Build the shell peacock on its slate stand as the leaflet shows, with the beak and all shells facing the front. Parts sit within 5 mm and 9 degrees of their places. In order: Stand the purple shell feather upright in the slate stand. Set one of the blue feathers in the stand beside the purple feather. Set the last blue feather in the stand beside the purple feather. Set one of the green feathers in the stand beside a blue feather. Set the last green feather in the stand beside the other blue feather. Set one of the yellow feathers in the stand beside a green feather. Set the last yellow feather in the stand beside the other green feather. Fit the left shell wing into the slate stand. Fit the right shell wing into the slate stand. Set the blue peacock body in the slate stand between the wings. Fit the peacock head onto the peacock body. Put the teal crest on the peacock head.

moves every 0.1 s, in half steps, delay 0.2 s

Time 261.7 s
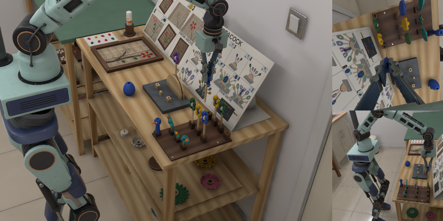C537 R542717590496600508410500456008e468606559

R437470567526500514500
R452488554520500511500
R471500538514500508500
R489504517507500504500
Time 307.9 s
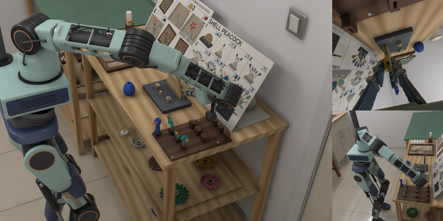C537 R534739591463550578410500457020e485659529

R488480449474498489500
R474492461469498486500
R466500469467500485500
R464502471467500485500
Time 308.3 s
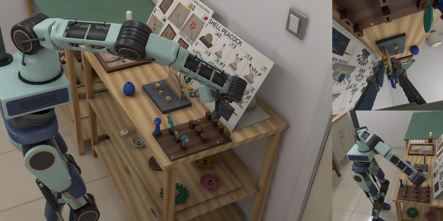C537 R534734579466563570410500457020e481643526

R466500469466498483500
R466500472466498483500
R466500472467500485500
R464500471467500485500
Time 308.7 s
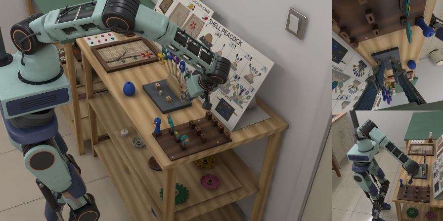C537 R526735573475582552410500457020e472622528

R464500471467498485500
R466500472466498483500
R467502473466500483500
R470504476466500486500
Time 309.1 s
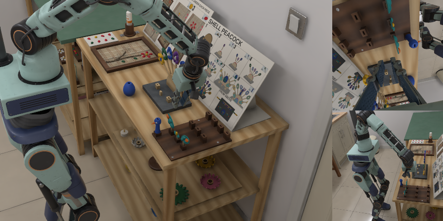C537 R518735567486594530410501456020e464606537

R477514480466500486500
R487526487466500486500
R496542496474498489500
R500560500487498493500
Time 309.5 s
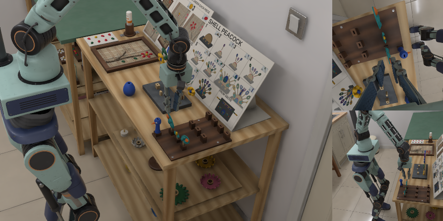C537 R512738562498600505410500457020e460598552

R501560499
R501540499
R500520500
hold
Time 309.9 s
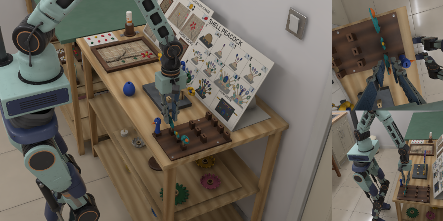C537 R512749562502600497410500456020e466604557

hold
hold
R500500500500500500480
hold
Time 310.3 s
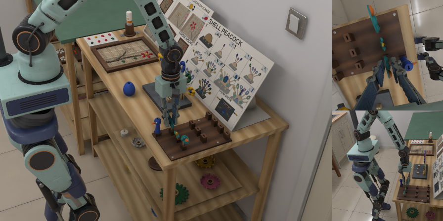C537 R512751562502600497410500456020e467604557

hold
hold
hold
hold
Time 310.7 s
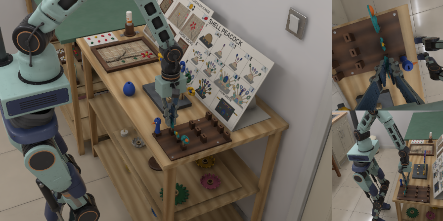C537 R512751562502600497410500456008e467604557

R500492500
R499476501
R499462501
R499454501
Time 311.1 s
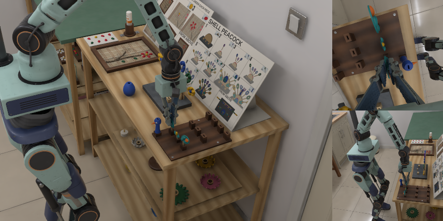C537 R512749562502600497410500456008e465603557

R497456511
R493464535
R488476564501500501500
R484486588
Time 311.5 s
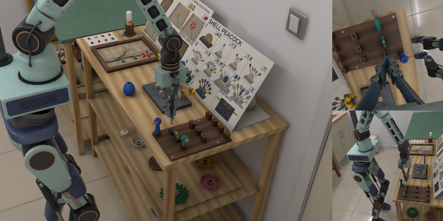C537 R511739565502600497410501456008e459597558

R481492602501500501500
R480494606
R480494603501500501500
R480494603504500501500
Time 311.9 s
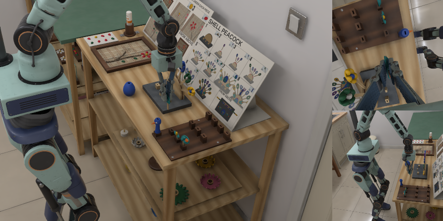C537 R507737586501600497410500456008e457596568

R480496603
R480496606
R480494606503500500500
R480494606
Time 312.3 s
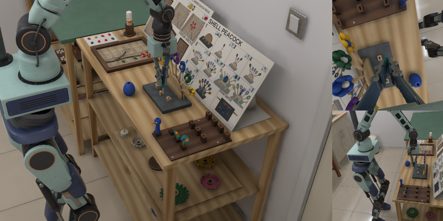C537 R502736609501600498410500456008e456597579

R484498591503500500500
R492506571
R496510544503500503500
R499508518
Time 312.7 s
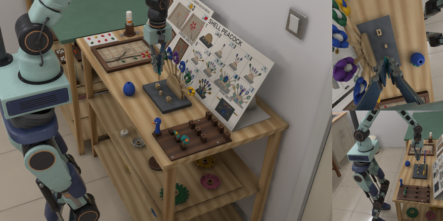C537 R499736629500600499410500456008e456599589

R500506503
hold
hold
hold
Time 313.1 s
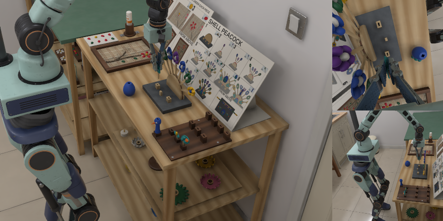C537 R499737632499600500410500456008e457601590

R499512499497500497500
R494526497494498497500
R494528500
R497522500
R501516499
